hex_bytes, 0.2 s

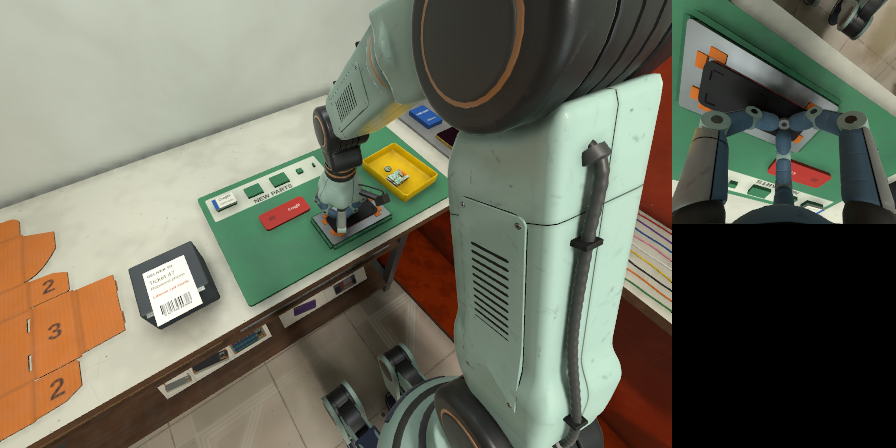R 9 554 417, 1 100 0, -84 1 -54, 13, tips 0 -15 132, 13 8 132, -12 6 132. Base. Camera 1384, 0 81 59, 100 0 0

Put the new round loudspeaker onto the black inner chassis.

800800800800800800E3E8007D28088348268137C5829819800800800
